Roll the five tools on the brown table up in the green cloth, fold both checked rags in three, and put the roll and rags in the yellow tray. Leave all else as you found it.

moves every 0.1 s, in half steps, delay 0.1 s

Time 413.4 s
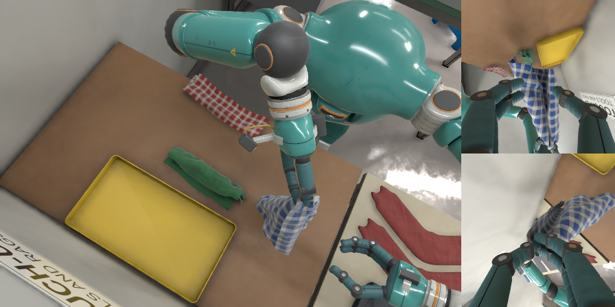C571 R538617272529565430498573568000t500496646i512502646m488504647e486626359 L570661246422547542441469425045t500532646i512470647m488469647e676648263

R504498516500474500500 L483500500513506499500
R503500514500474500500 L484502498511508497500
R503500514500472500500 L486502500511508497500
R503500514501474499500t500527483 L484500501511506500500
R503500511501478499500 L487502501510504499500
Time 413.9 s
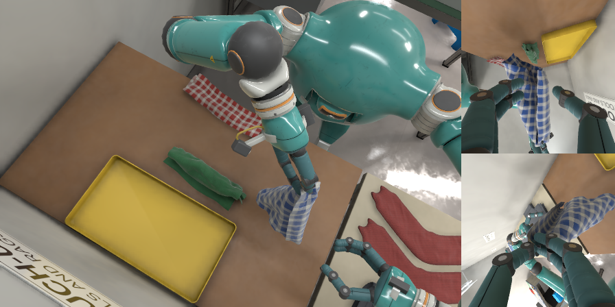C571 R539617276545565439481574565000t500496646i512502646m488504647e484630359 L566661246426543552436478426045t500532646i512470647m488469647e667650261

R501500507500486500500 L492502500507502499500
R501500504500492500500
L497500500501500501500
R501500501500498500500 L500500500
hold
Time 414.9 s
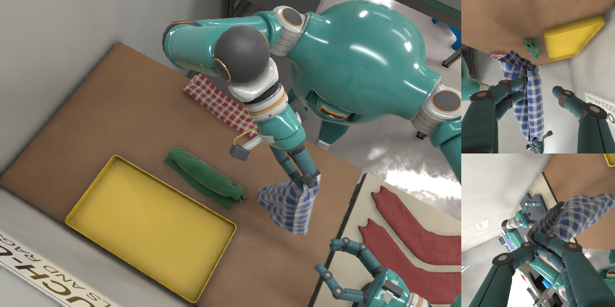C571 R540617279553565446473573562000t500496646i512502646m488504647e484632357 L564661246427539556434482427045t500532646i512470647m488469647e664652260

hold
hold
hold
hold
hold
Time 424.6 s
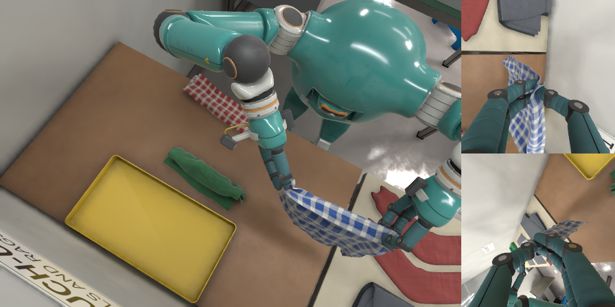C571 R534632282536566434489573567000t500496646i512502646m488504647e479637372 L581634257472582450459443429000t500504642i512492645m488493645e665617277

B446500500
B440500500
B437500500
B437500500
B438500500
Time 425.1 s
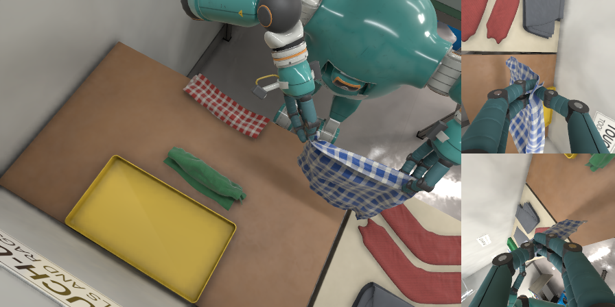C571 R549632308536566434489573567000t500496646i512502646m488504647e493637397 L596633283471582450459443429000t500504642i512492645m488493645e680617302

B441500500
B448500500
B457500500
B468500500
B480500500
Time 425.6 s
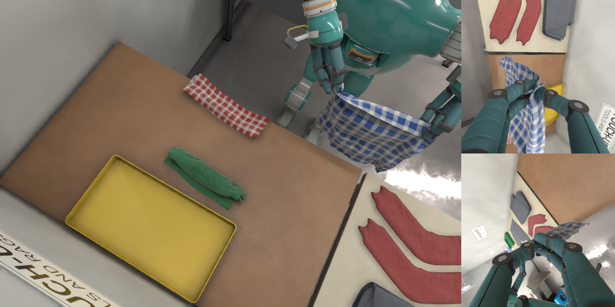C571 R565631335536566434489573567000t500496646i512502646m488504647e508637423 L611633310471582450459442429000t500504642i512492645m488493645e695617329

hold
hold
hold
hold
hold
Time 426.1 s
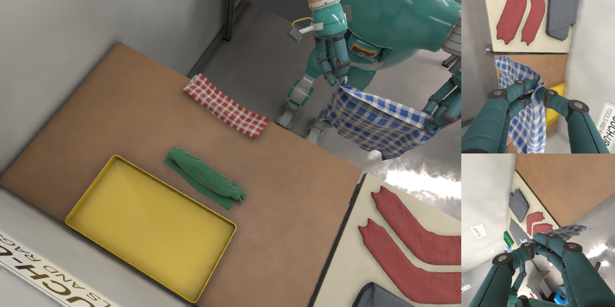C571 R566632338536566434489573567000t500496646i512502646m488504647e511637427 L613633313472582450459443429000t500504642i512492645m488493645e697617333

hold
hold
hold
R500500500
hold
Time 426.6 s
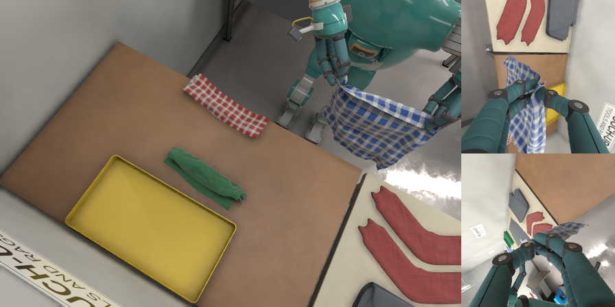C571 R567632339536566434489573567000t500496646i512502646m488504647e511637427 L613633313471582450459443429000t500504642i512492645m488493645e697617333

L500500500
hold
hold
hold
hold
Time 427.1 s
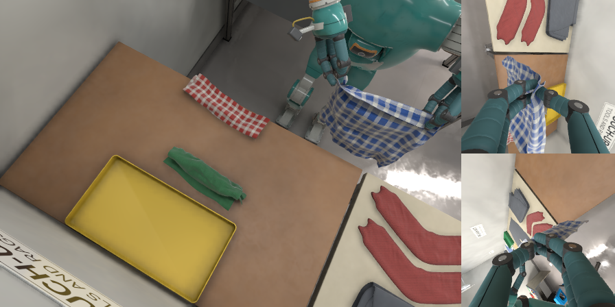C571 R567632339536566434489573567000t500496646i512502646m488504647e511637427 L613633313471582450459443429000t500504642i512492645m488493645e697617333

hold
hold
hold
hold
hold
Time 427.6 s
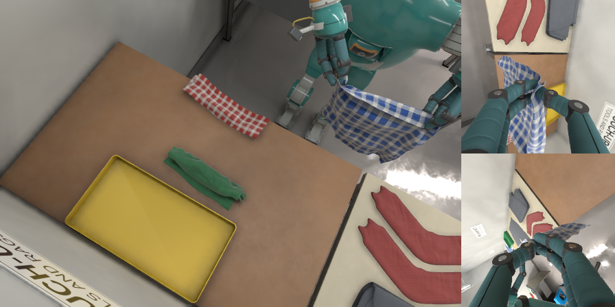C571 R567632339536566434489573567000t500496646i512502646m488504647e511637427 L613633313471582450459443429000t500504642i512492645m488493645e697617333

hold
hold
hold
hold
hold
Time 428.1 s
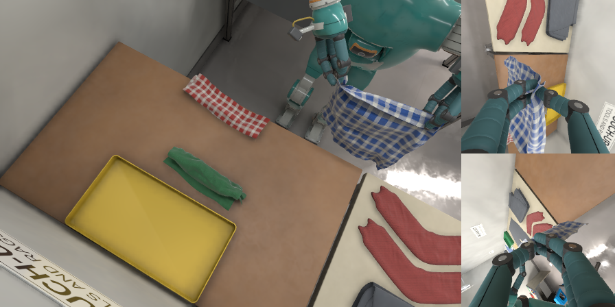C571 R567632339536566434489573567000t500496646i512502646m488504647e511637427 L613633313471582450459443429000t500504642i512492645m488493645e697617333

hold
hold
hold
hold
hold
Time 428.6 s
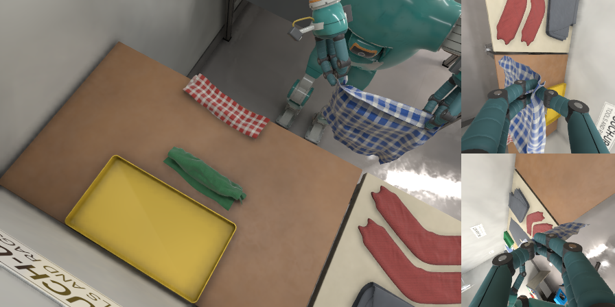C571 R567632339536566434489573567000t500496646i512502646m488504647e511637427 L613633313471582450459443429000t500504642i512492645m488493645e697617333

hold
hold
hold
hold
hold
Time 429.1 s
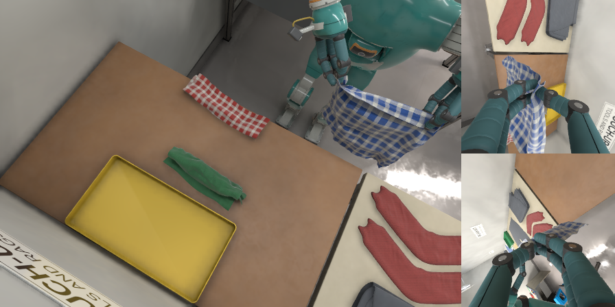C571 R567632339536566434489573567000t500496646i512502646m488504647e511637427 L613633313471582450459443429000t500504642i512492645m488493645e697617333

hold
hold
R499520504503504500500 L499520504
R497540508507506502500 L496538507
R494548508507508502500 L494548508
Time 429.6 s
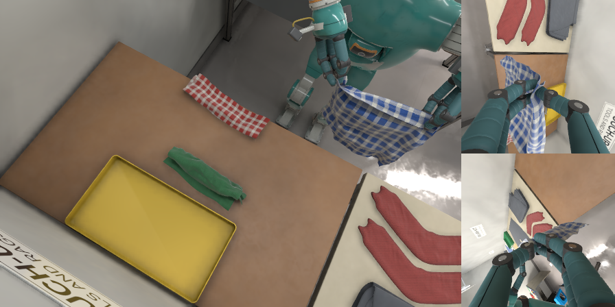C571 R567633339536566434490573568000t500496646i512502646m488504647e510637428 L613635314471582450459443429000t500504642i512492645m488493645e697617333

R494548508507508502500 L493546510
R496548510506508503500 L493546510
R494548508506508503500 L494546508
R494546508507508502500e494504514 L494546508
R494546506507508502500 L491546506
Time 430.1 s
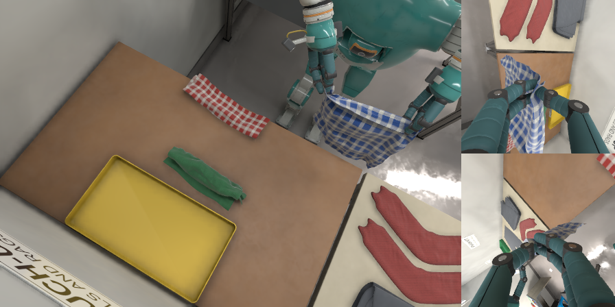C571 R565646341530571436493569572000t500496646i512502646m488504647e508641431 L611647316472582450459442429000t500504642i512492645m488493645e698621330

R490544493504506501500 L489544491
R485542476 L483542477
R482540467 L481540469
R479540467 L481540466e493512493
R481540469 L482538467
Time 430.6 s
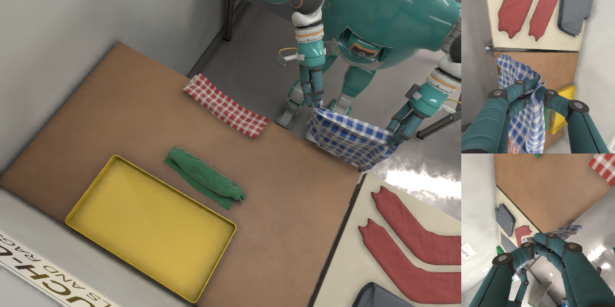C571 R562658338526573437496566575000t500496646i512502646m488504647e507645431 L608659313472582450459443429000t500504642i512492645m488493645e696625327

R481538469 L482538467
R481538469 L482540467
R481540469 L481538469
R482536467503504500500 L481536469
R482534467503510500500 L481534466
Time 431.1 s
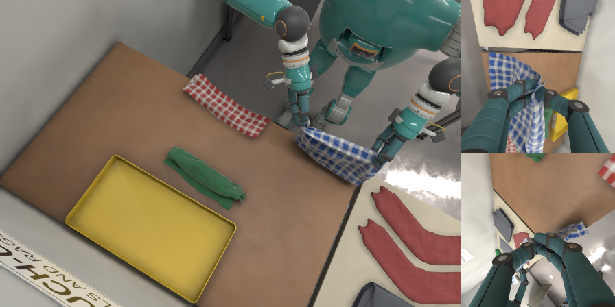C571 R557669329526573437496566575000t500496646i512502646m488504647e507651428 L603670304472582450459443429000t500504642i512492645m488493645e693630325

R482532467503512500500e506506483 L481532466
R482532467503512500500e506504483 L479532467
R481530466503512500500 L481532466
R481532466503512500500 L481532466
R481534466503512500500 L481534466
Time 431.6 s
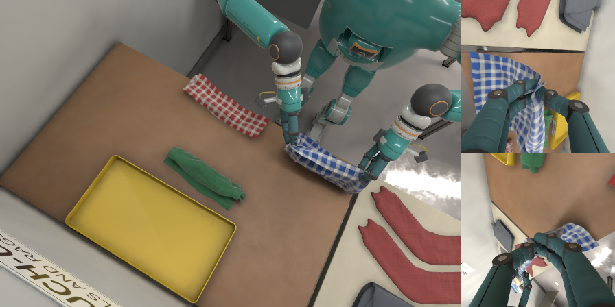C571 R552678320521575437503564577000t500496646i512502646m488504647e508653422 L597679295472582450459443429000t500504642i512492645m488493645e689635322

R482532467504512501500 L481532466
R481532469504512501500 L481532469
R482532467503512500500 L482532467
R481534466503512500500 L481532466
R481532466503510500500 L481532466
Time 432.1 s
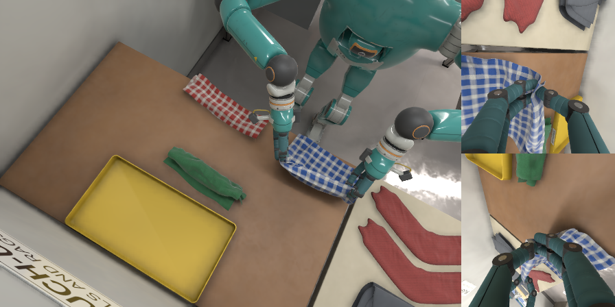C571 R547687311514577438511561579000t500496646i512502646m488504647e511657415 L592688286472582450459443429000t500504642i512492645m488493645e683640320

R481532466503510500500 L479534467e480516497
R482532467503512500500 L482532467e479512498
R481532469503512500500 L482530467
R482528470503512500500 L483528469
R487520481m500479488 L489518480
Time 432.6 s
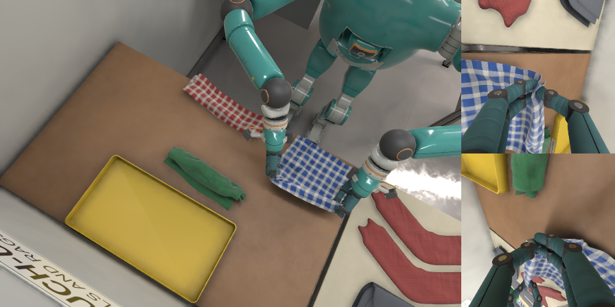C571 R542696302508579439519559579000t500496646i512502646m488504647e516661408 L587697277472582450459443429000t500504642i512492645m488493645e677645319

hold
L500500500
hold
hold
R500500500
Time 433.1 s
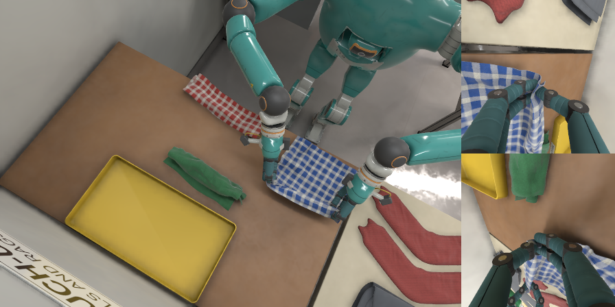C571 R540699299506580440521558579000t500496646i512502646m488504647e517662406 L585700274471582450459443429000t500504642i512492645m488493645e675646319

R499502499 L500502500
R494508491 L497508494501500499500
R492514486e509498486 L493516490
R492516483 L492520489503500500500
R492514483 L494518489504502499500
R492518483501502501500 L493518490
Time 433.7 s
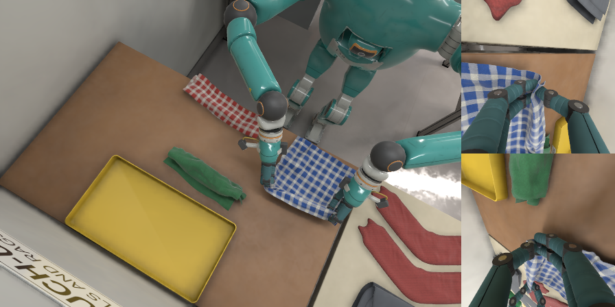C571 R539701297506580440521558579000t500496646i512502646m488504647e518662405 L584703272472583451459444428000t500504642i512492645m488493645e673648319

R493514484t500526483i500482490m500480488 L493516490501500499500t500484491i500516493m500515493
R496506490t500516490i500490494m500488493 L496510493501500499500t500490495i500511496m500509496
Rt500503497i500500499m500498498 L499502499503500500500t500503501i500499500m500499500
Rt500489500i500511501m500510500 L499498501503500500500t500510503i500494501m500493501
R500498500t500493500i500507501m500505500 L500498500501500499500t500514504i500490502m500490502
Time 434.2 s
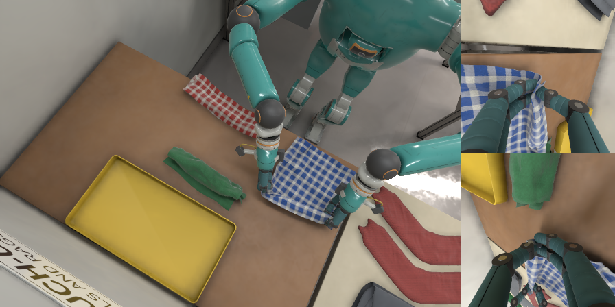C571 R537704294505580440521558579000t500496645i512502645m488504647e521664402 L583706271473584454458446427000t500505642i512492645m488493645e670650319

R500498500t500484501i500518503m500514500 L499498499501500499500t500514503i500490501m500490501
R500496500t500493500i500508501m500505500 L499498499501500499500t500508501m500493501
Rt500491500i500510500m500509500 L500498500501500499500t500504500i500495500m500495500
R500498497t500497500i500504500m500504500 L500498500501500499500t500504500i500495500m500495500
Rt500494500i500507500m500507500 L499500499501500499500
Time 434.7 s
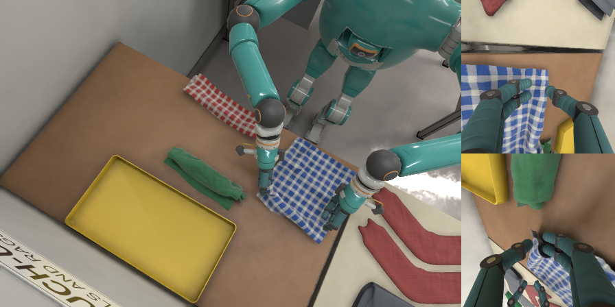C571 R537703294505580440522558579016t500482645i512516647m488515647e521664402 L583705270474585455457448426021t500520646i512482646m488482647e669650319

R500498500 L499500499503500500500t500505500i500495500m500495500
R500498500t500494500i500506500m500507500 L500498500503500500500t500504500i500496500m500495500
R499494501 L500494500501500499500t500505500i500495500m500495500
R496484507t500496500i500504500m500505500 L501484501501500499500t500503500i500497500
R493472513t500496500i500504500m500504500 L503474503t500503500i500497500m500497500
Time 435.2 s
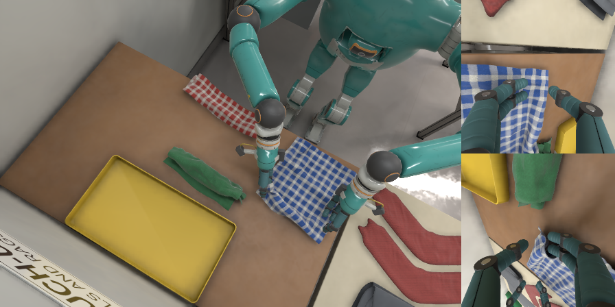C571 R537703293505580440522558579032t500475646i512524647m488524647e521663402 L583705270474586456457449425034t500526646i512475647m488475646e669650319

R494468514 L506466503
R494472511 L506470503
R496484507 L503484500
L500496500
hold
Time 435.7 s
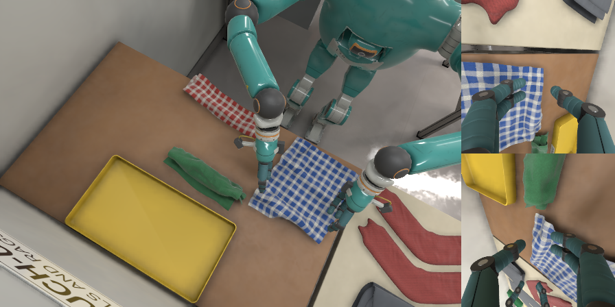C571 R535696296505580440522558579040t500471646i512528647m488528647e519660404 L584698271475587457457450425040t500529646i512472647m488472647e669647320

hold
R507500504499502501500t500501500i500499500m500499500 L504500504t500502500i500498500m500498500
R515500510500504503500t500506499i500495499m500495499 L510500513499500501500
R527500519500510506500t500503500i500497500m500497500 L519500526494500503500i500498500
R539498526498514507500t500507499i500494499m500495499 L526500536493500504500
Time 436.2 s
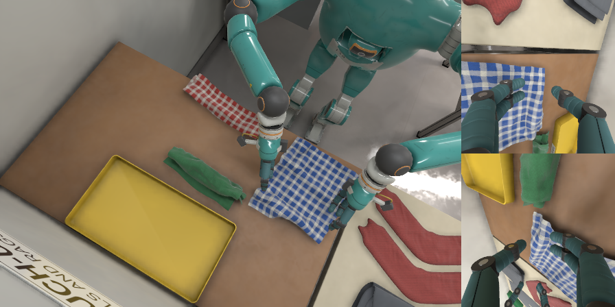C571 R538696298502580440523558578035t500474645i512526647m488526646e518660405 L585698273474586456457449426043t500530646i512471647m488471647e671646319

R550498535500518508500t500499500i500500501m500500501 L533500546493500504500
R558498539500520508500i500501500m500501500 L536500551493500504500e551486501
R559500540498520510500 L539500551491500506500e551482503
R559500540500522511500 L539498551491500506500e548490503
R562500540501522510500 L539502554493500504500e545496503
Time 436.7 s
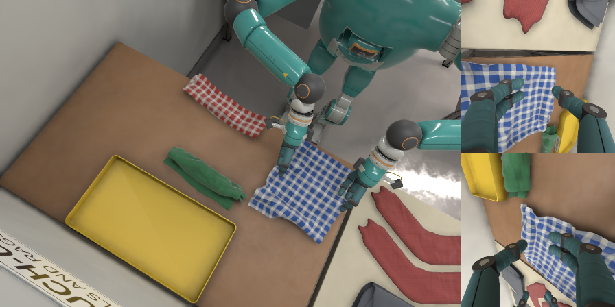C571 R551696308485578440531562572034t500474645i512525647m488525647e518657406 L594697286470581449459441430043t500531646i512470647m488470647e685643319

R562500540500522508500 L538506553493500504500e540500503
R557506542500520508500 L535510550493498504500e534500503
R550514540501516507500 L533518548e525502503
R543524542501510504500e517500483 L531528546497500500500e521504502
R540534544e510504490 L528534546
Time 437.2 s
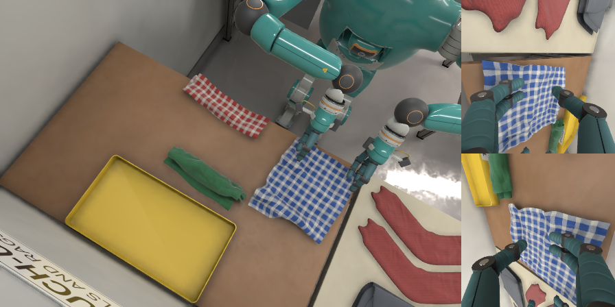C571 R566698319469577444538564566034t500474645i512525647m488525646e525654399 L604700299468577444462436434043t500531646i512470647m488470647e695643320

R538538544 L525536546
R533542543 L525538543
R529540541 L524538538
R525532534 L521530533
R519524526 L515522524
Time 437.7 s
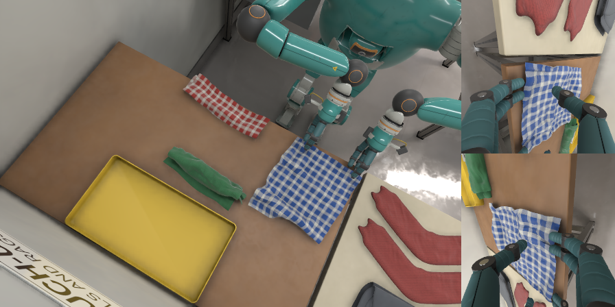C571 R576708331468576444538564566034t500474645i512525647m488525646e527658396 L610710311468576444462435434043t500531646i512470647m488470647e697646320

R511514514 L508514514
R506506506 L504510507
Li500495501m500495501
Li500494501
Li500493502m500493502
Li500492502m500492502
Li500491502m500491502
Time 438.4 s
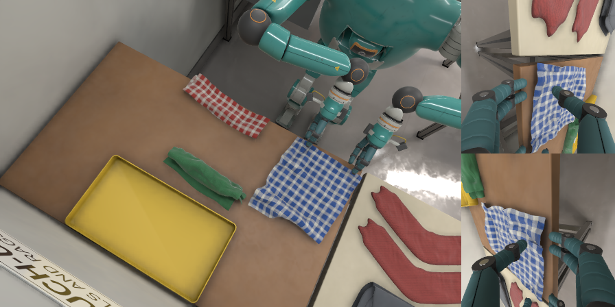C571 R578710334468577444538564566034t500474645i512525647m488525646e528660395 L612711314468576444462435434039t500531646i512474646m488474646e698648320

R499500499 Li500490502m500490502
Lm500490502
Li500489502m500489502
Li500489501
Li500489501m500489502
Li500489501m500489501
Rt500497500i500503500m500502500 L500508500t500503500i500486501m500485501
R499500499 L500504500i500485501m500484501
R497500500t500495500i500505500m500505500 L501502499t500506499i500482500m500481500
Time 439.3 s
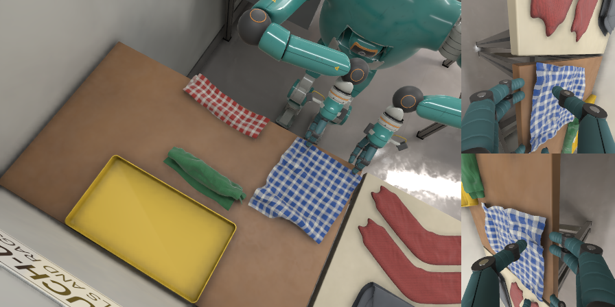C571 R578710334468577444538564566037t500473645i512526647m488526646e528660395 L612711314468576444462435434045t500532646i512470646m488470646e698647320

R497500500 L501500499504500499500t500505500i500483500m500482500
R497502500t500495500i500505500m500506500 L501500501t500506500i500486500m500483500
Rm500504500 L499490499i500501500m500501500
R499504501 L500498500i500507500m500507500
R500510500 L500512500m500509500
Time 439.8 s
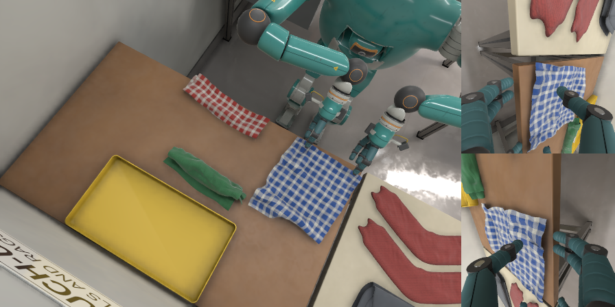C571 R577711334468577444538564566049t500467645i512532647m488532647e527660396 L612710314468577445462436433068t500539646i512454647m488453647e699647320

R500514500 L500524500i500505500
R500516500 L499526499
R500516500 L500526500
R500516500 L500524500
R500514500 L500522500
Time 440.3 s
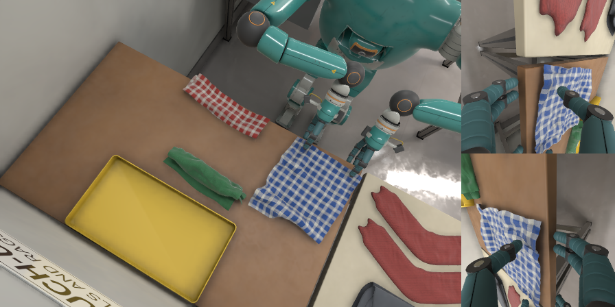C571 R577714334468577444538564566050t500466645i512533647m488533647e527662396 L612716314468577445462436433062t500540646i512461647m488460647e698650319

R500514500 L500518500
R500514500 L500514500
R500512500 L500512500e494502500
R500512500 L500512500e494500500
R500514500 L500512500
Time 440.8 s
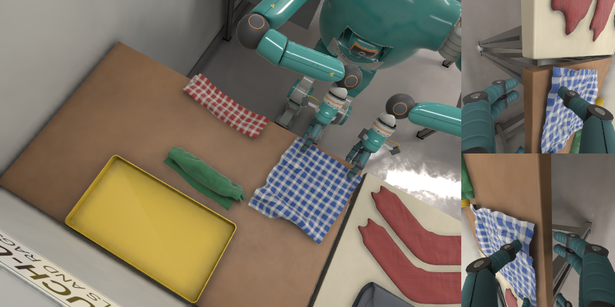C571 R577718334468577444538564567050t500466645i512533647m488533647e527664396 L612720314468577445462436433062t500540646i512461647m488460647e697652319

R501510499 L500510500
hold
hold
hold
R499502501500502500500 L500502500
R500504503 L500504500499502499500
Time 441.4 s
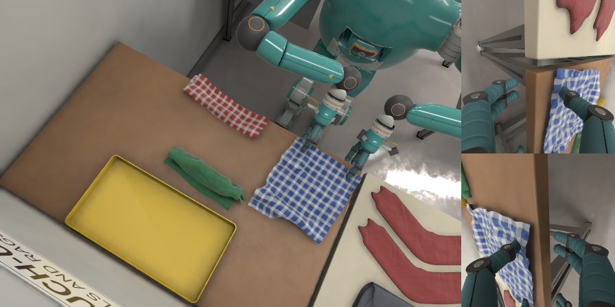C571 R577720334468577444538564566050t500466645i512533647m488533647e527666395 L612722314468577445462436433063t500540646i512461647m488460647e696653318

R501504504
hold
Rt500502500i500498500m500498500 Lt500497500i500502500m500502500
R500500503t500508499i500494499m500494499 L500500503t500489498i500508499m500508499
R501500504t500501500i500499500m500499500 L501500504t500495500i500505500m500505500
R503498503t500510498i500493499m500493499 L501498504t500499500
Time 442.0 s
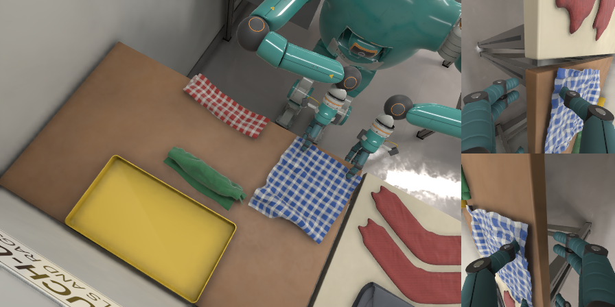C571 R577720334468577444539564566048t500466645i512531646m488531646e527666395 L612722314468577444461436434060t500540645i512463646m488462647e696653318

R503500503t500503500i500498500m500498500 L503500503t500493500i500505500m500505500
R503498503t500506499i500496499m500496499 L503498503t500497500i500503500m500503500
Rt500512497i500491498m500491498 L503496506t500495500i500505500m500505500
R501498501t500504501i500498501m500498501 Lt500495500
R501498504t500499501i500501501m500501501 L503496503t500495500i500504500m500505500
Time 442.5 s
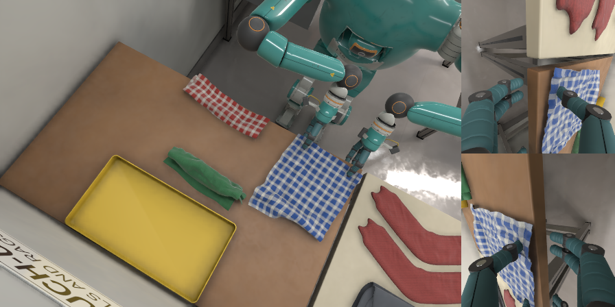C571 R578719335468577444539564566036t500472644i512525645m488525645e527666395 L613721315468577445461436434050t500536646i512469646m488469647e696653319

R501500504t500505499i500498500m500498500 L503496503t500495500i500503500
R501498501t500514496i500490498m500490498 L501496504t500495500i500505500m500505500
R501498501t500502500i500498500m500498500 L501496504t500495500
R501498504t500502501i500498501m500498501 Lt500495500i500504500m500505500
R501500504t500502500i500499500m500499500 L503498503t500495500i500504500
